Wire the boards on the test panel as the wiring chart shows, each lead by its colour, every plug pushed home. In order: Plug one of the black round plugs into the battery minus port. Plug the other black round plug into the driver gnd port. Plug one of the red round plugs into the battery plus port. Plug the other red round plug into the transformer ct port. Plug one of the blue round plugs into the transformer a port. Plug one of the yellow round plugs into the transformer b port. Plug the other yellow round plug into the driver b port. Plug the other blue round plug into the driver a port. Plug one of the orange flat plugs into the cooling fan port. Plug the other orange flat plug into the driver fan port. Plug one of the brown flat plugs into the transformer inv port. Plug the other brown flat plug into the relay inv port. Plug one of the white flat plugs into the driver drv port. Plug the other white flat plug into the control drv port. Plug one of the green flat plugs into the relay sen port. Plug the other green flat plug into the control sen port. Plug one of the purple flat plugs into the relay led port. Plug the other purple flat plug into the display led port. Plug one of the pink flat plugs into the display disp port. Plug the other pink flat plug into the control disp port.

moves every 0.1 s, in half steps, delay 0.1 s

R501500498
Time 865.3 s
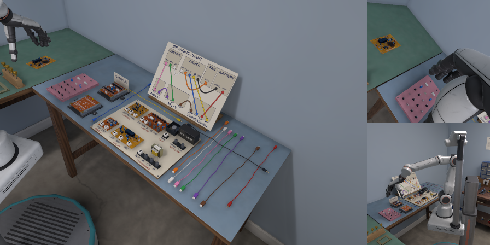C542 R338656525499600500523500597136t521485675i530648677m506649678r482650673l460647646e346574390

B499497498
B497491494
B495482488
B492472482
B490463476
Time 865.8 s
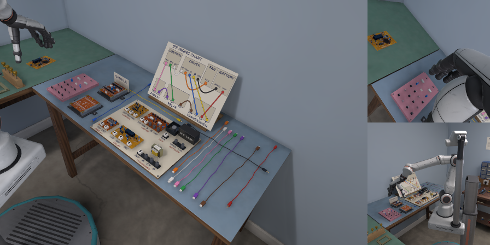C542 R346657522500600500525500597136t521485675i530648677m506649678r482650673l460647646e350574388

B487455471
R503498499 B485449467
B483444463
B481440460
B481438459
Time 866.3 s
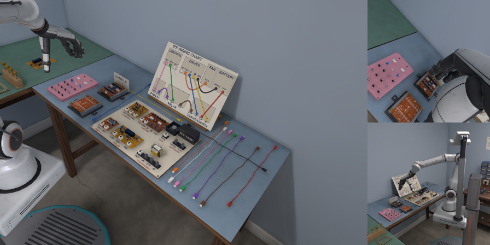C542 R386657506500600500537500593136t521485675i530648677m506649678r482650673l460647646e372574374

B480435457
B480434456
B480436458
B481438459
B482441461
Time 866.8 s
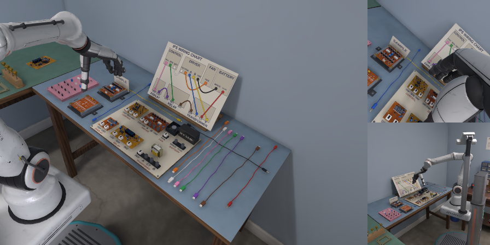C542 R434656477499600500551500586136t521485675i530648677m506649678r482650673l460647646e398574349

B484446464
B486453468
B488460473
B490467478
B493475484
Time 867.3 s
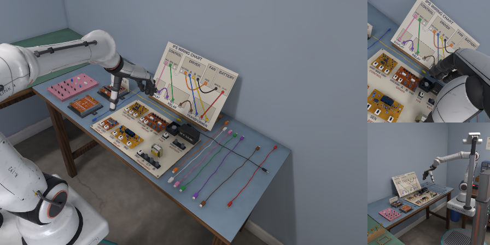C542 R469656449499600501562500578136t521485675i530648677m506649678r482650673l460647646e419574324

B496485491
B498494496
hold
hold
hold
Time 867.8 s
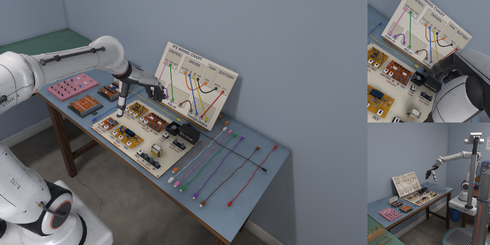C542 R473656445499600501563500577136t521484675i530648677m506649678r482650673l460647646e421574320

hold
E502500
E517503
E545509
E579515
E609521
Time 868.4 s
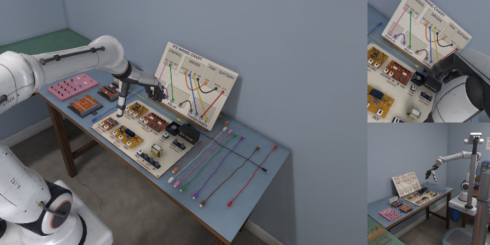C542 R473656445500600500563500577136t521484675i530648677m506649678r482650673l460647646e421574320

E628524
E631525
E618522
E591517
E555510
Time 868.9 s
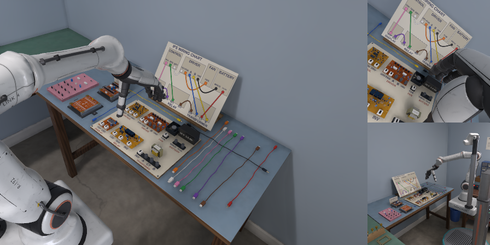C542 R473656445500600501563500577136t521484675i530648677m506649678r482650673l460647646e421574320

hold
hold
hold
hold
hold
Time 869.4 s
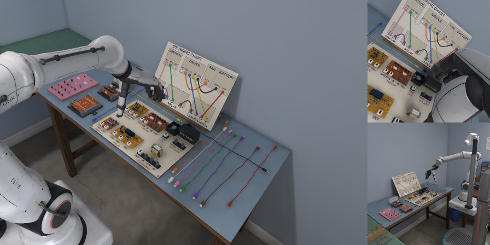C542 R473656445500600500563500577136t521484675i530648677m506649678r482650673l460647646e421574320

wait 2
Ri499500500m500491500r500498500
Ri496500500m500463493r500472500l501489505
Ri493500499m501429466r501427480l505450508
Ri493500499m503428436r503414438l510415480
Rm503457444r503445427l509425439
Rr502482452l507464439
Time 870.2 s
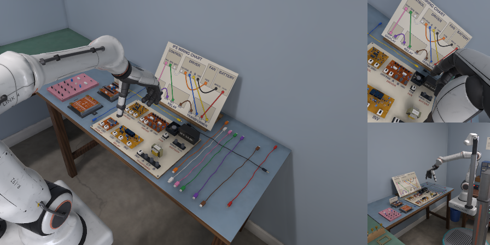C542 R473656445500600500564500577106t521484675i523648676m507575642r484573648l463590652e421574320

Rm500497490r501499485l500496462
Rm500499493r501500497l500501491
Rr500500497l501500497
Rr500500497l501500497
Rr500500497l500500498
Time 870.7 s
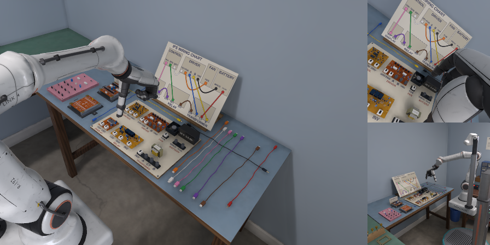C542 R473656445500600501563500577099t521484675i521648676m508562606r486556598l470554588e421574320

Rr500500497l500501498
Rr500501498
Rr500501498l500501499 B502499500
B509492500
B521482500
B532472500
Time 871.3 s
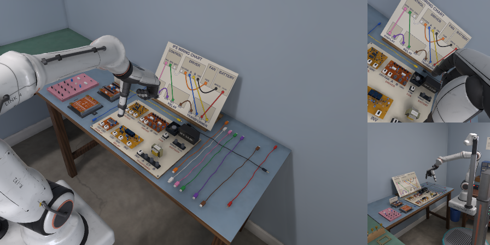C542 R475656445500600501563499577099t521484675i521648676m508562606r486557594l470555585e423574321

B539465500
B541464500
B539466500
B533471500
B524479500
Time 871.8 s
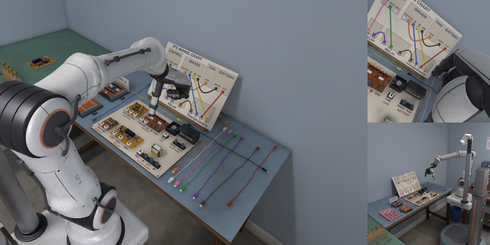C542 R503657450499600500563500577099t521484675i521648676m508562606r486557594l470555585e449574325

B512490500
hold
hold
hold
hold
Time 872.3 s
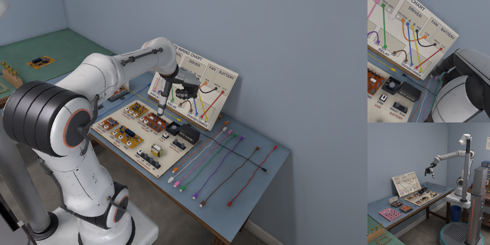C542 R509656451500600501563500577099t521484675i521648676m508562606r486557594l470555585e457574326

hold
hold
hold
hold
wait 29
R520508496503512497500t500503501i500490502
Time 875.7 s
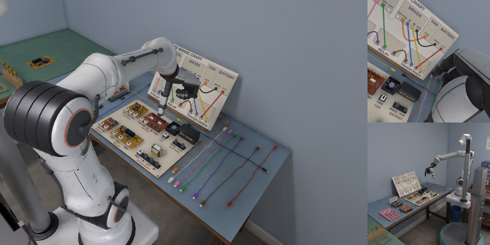C542 R509656451500600500563500577099t521484675i521648676m508562606r486557594l470555585e457574326

R536518494507526496500t500509501i500484502
R543522493507532496500t500511501i500483501
R543522493507532496500t500511500i500487500
R546522493506532495500t500512500i500488500
R545524492506532495500t500513500i500487500
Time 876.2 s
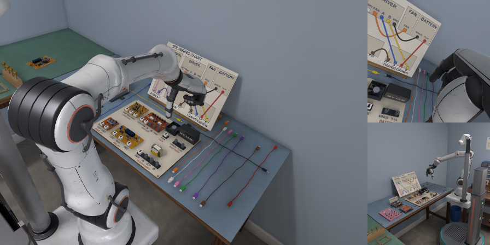C542 R519661450502600506580494560075t522498677i522627678m508562606r486557594l470555585e458574328

R546524493508532494500t500513500i500487498
R548524492508534494500t500512500i500488491
R549524494508536494500t500511500i501488482
R549526494508536494500t500510497i502489482
R551526492508536494500t500510491i502490489
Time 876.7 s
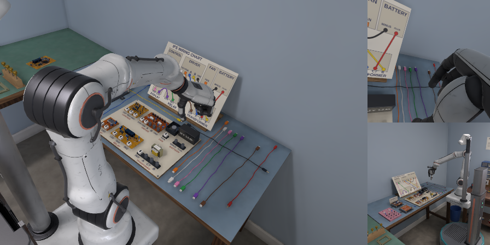C542 R532668449509599511594488531044t522517676i522604663m508562606r486557594l470555585e460573335

R551526492508538494500t501511482i502489496
R552526494508538494500t501509481i501490499
R552528494508538494500t501509488i500495500
R551526492508538494500t501510495i500495500
R552526491509538492500t501509499
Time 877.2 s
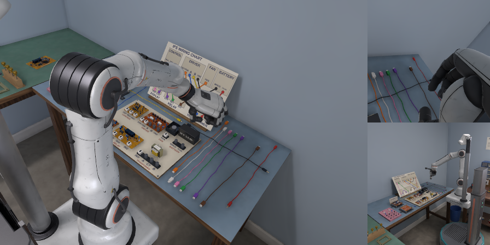C542 R546675447517598514598483496021t523534655i524591657m509561605r486557594l470555585e466573348

R551526492508536494500
R550528495508536494500t500503500i500498500
R550526495508536494500t500502500
R551526492509538495500t500502500
R551526492509538495500t500504500
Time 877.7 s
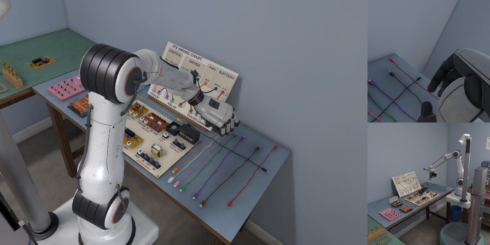C542 R560682446526595514590481462011t524543655i525588657m509561605r486557594l470555585e473575363

R549526494508536494500t501502499i501496498m500501500l500500499
R549524494508536494500t501507497i502490496m500501497r500500497l500501497
R549526494508536494500t500501499i500498499m500501500r499500500l501500500
R549526494508536494500t500506498i500496498m500500498r500500498l501500498
R549524494509536495500t500498502i499505502m500500502r500500502l500499502
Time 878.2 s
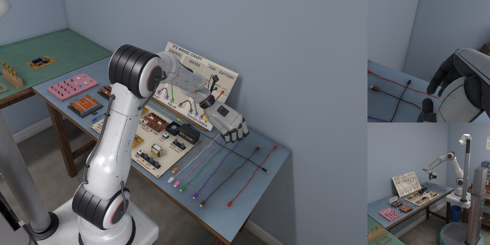C542 R575690444535593511571481432003t525548653i526583655m509562604r486557593l470556584e483582378

R552524494509536495500l500500501
R552526494507536496500
R549526494509536495500
R549526494508536494500
R551524492508536494500
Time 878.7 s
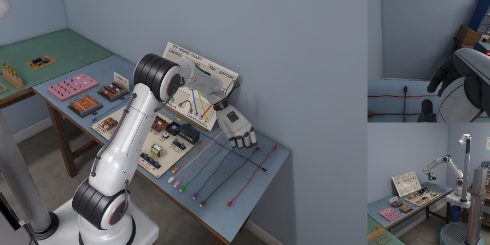C542 R589697443541591505542486410006t525546655i525587656m509562605r486557594l470556585e494593391

R552526494509536495500
R550526495509534495500
R549528494509534495500
R547528495509536495500
R547530495509536495500
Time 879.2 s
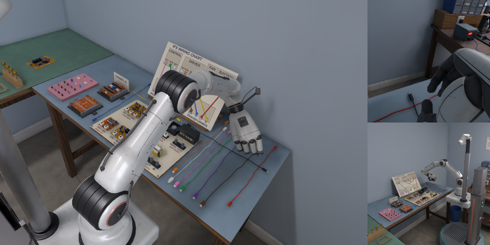C542 R603704441545589496509492401007t525546655i525587656m509562605r486557594l470556585e507609400

R546532496508534494500
R543534496508534494500
R533540496509532495500
R523540497509528495500
R512526498506518495500
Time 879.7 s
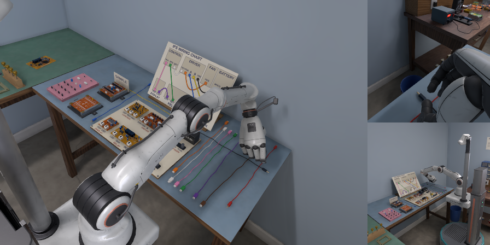C542 R614714440546588487475499403007t525546655i525587656m509562605r486557594l470556585e520633406

hold
hold
hold
hold
hold
R497498497
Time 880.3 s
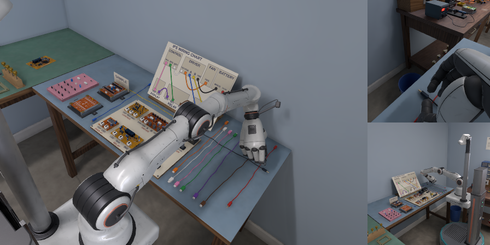C542 R615716440547587487471501404007t525546655i525587656m509562605r486557594l470556585e522640407

R497496497
hold
hold
hold
R503514482500502500500
R508528468498504501500
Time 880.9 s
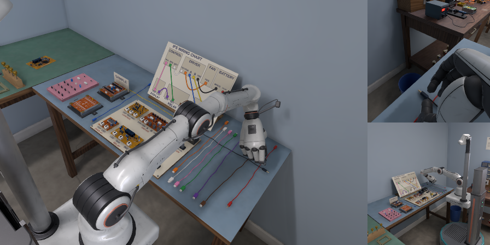C542 R615716440547587487471501404007t525546655i525587656m509562605r486557594l470556585e522639407

R509534467498504501500
R505528478
R500522487500502500500
R498516494
R499510498
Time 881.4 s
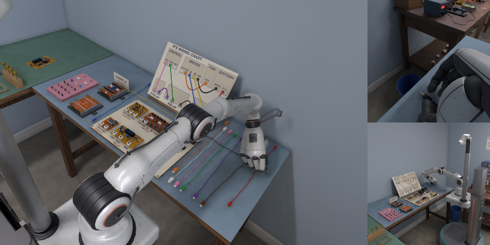C542 R616724434546588485468500405007t525546655i525587656m509562605r486557594l470556585e524641405

hold
hold
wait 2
R499502498
hold
R497504497
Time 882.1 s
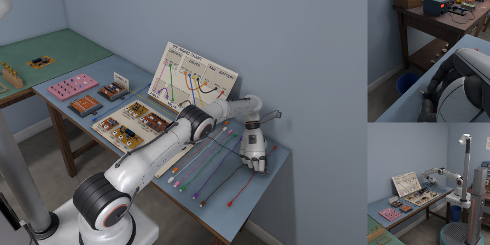C542 R616726434546588484468500405007t525546655i525587656m509562605r486557594l470556585e525642405

R499502498
R499502498
R499502498
hold
hold
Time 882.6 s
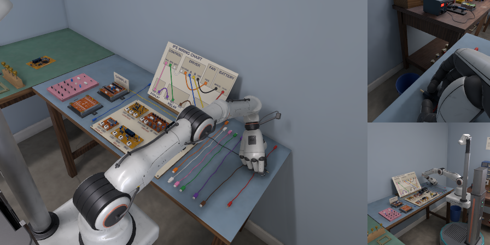C542 R616727434546588484468500405007t525546655i525587656m509562605r486557594l470556585e525643405

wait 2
R500500497
R500502497
R499504498
hold
R499504498
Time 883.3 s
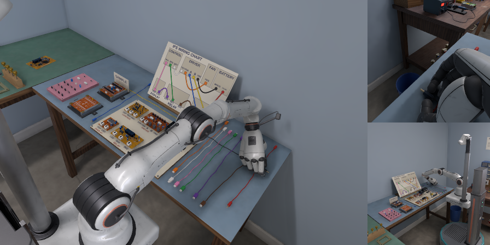C542 R616728434546587485468500405006t525547654i525587656m509562605r486557594l470556585e525643405

Rt499499500
R497502497
hold
Rt498499501i499501501
hold
R499502498
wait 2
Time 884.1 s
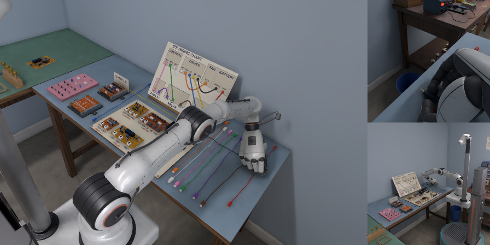C542 R616728434546588485468500405006t525547654i525587656m509562605r486557594l470556585e525643405

Rt499502501i500498501
Rt499504500i500495500
Rt500505500
R497502497i501495500
Ri501495500
Rt499502500i500495500
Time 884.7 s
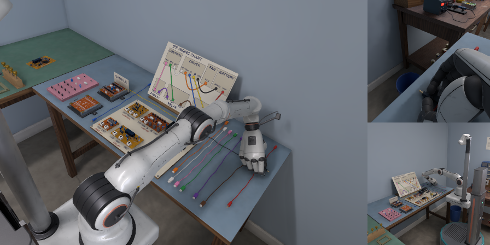C542 R616728434546588485468500405000t525551654i526582657m509562605r486557594l470556585e525643406

Rt499503500i500498500
Rt500506497i501493496m500500498r500500498l501500498
Rt500503498i501496497m500500497r500501496l501500497
Rt500502499i500496498m500500497
Rt500503499m500500498
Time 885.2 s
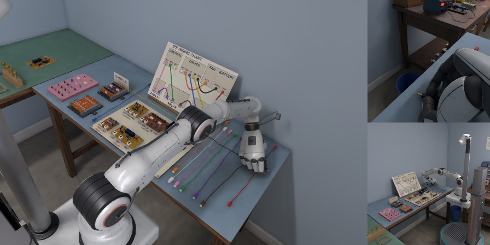C542 R616728434546588485468500405000t525553654i526578656m509562603r486557592l470556583e525643405

Ri501496499m500500498r500500499l500501499
Rt501504499i501495498m500500498r500500498l500501499
Rt501505498l500501499
Rt501506498i501494497m500500499l500500499
R499496498
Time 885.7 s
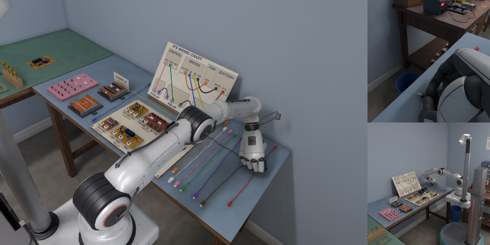C542 R616728434546588485468500405000t525553654i526578656m509562600r486558589l470557581e525643405

R501488494t501507497i501493496m500500499r500500499l501500499
R504480489t501508497i501492496m500500498
R511476478t501509496m500500497r500501498l500501498
R521474465i502491496m500500496r499501497l500501497
R531476449t501510495m500500496r499501496l500501497
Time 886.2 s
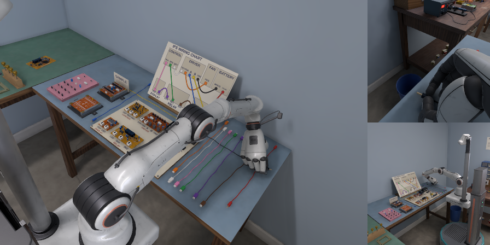C542 R617725432546588485468500405000t525553654i526577656m509562598r486558587l470557579e525640404

R538480438t501511495i502490495m500500496r500501496l500501497
R541482430m500501496r500501497l500501497
R542480427t502512494i502489494r500501497
R542478427501500502500i502488494m500501498r499502498l501500498
R541474430503502500500t502513494i502488493m500501498r499502498
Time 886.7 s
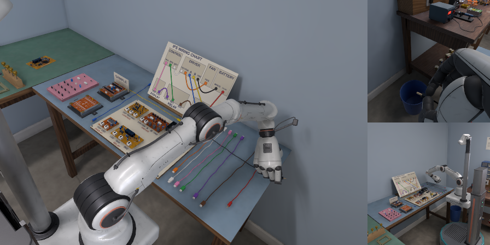C542 R628719415546588485468500405000t525553654i527577657m509563591r486559582l469559574e529632396

R538470430504502502500t502512494i502489494
R538464430504502502500l500501499
R535460433503502503500r500500499
R535456433503502503500
R532454435504502502500
